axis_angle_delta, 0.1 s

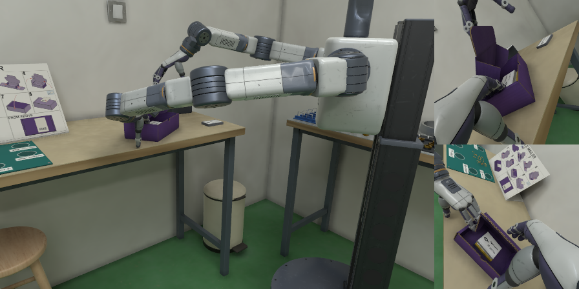R 676 -3 1011, 0 -1 -100, 95 32 -1, 96, tips 16 -12 123, 21 106 124, 4 106 125, -12 107 121, -28 105 102. L 716 147 859, 12 -42 -90, -23 87 -44, 96, tips 13 10 124, 21 -106 124, 4 -105 126, -13 -107 122, -28 -103 103. Camera 98 1114 1186, 31 -90 -31, -94 -34 3

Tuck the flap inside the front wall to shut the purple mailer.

right position: 0.0 0.0 0.0; thumb: 0.0 0.0 0.0; index: 0.0 0.0 0.0; middle: -0.1 0.0 0.0; ring: 0.0 0.0 0.0; little: 0.0 -0.1 0.0
left position: 0.0 0.1 1.3; rotation: -0.85 -0.45 -0.28 0.5; thumb: 0.1 0.1 0.0; index: 0.0 0.0 0.0; middle: 0.0 -0.2 -0.1; ring: 0.0 0.0 0.0; little: 0.0 -0.1 0.0
